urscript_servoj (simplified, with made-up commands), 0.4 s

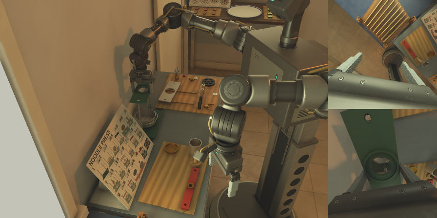R joints 108 46 -124 86 -70 13 67, 552 -436 248, -1 -1 -100, -88 48 0, 88. L joints -39 142 43 94 -77 37 134, 517 391 471, 0 0 -100, 0 -100 0, 110. Torso joints 830. Base. Camera 831 888 1168, -22 -76 -61, -95 31 -4
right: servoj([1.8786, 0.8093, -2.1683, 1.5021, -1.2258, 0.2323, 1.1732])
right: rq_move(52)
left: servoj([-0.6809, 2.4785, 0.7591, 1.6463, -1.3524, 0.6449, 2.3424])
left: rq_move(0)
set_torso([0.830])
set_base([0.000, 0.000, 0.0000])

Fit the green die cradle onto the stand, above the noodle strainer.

right: servoj([1.8664, 0.8091, -2.1673, 1.5010, -1.2175, 0.2230, 1.1745])
right: rq_move(75)
left: servoj([-0.6797, 2.4764, 0.7591, 1.6487, -1.3525, 0.6440, 2.3429])
set_base([0.000, 0.000, 0.0001])
